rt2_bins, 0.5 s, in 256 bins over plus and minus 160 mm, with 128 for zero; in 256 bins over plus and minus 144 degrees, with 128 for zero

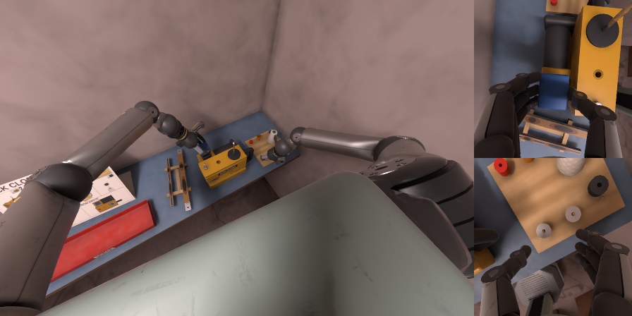R 465 -404 68, 31 -11 -95, -34 -94 0, 72, tips 0 -46 145, 23 44 147, 0 44 147, -23 44 147. L 603 -62 200, 5 -41 -91, -99 -10 -1, 39, tips 0 29 144, 23 -27 147, 0 -27 147, -23 -27 147. Base. Camera 119 -31 842, 47 -22 -85, -41 -91 0

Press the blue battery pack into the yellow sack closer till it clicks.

0 128 128 128 128 128 128 109 128 128 128 128 128 128 128 128 128 128 128 128 126 126 121 129 128 128 206 128 128 128 128 128 128 128 128 128 128 128 128 128 128 128
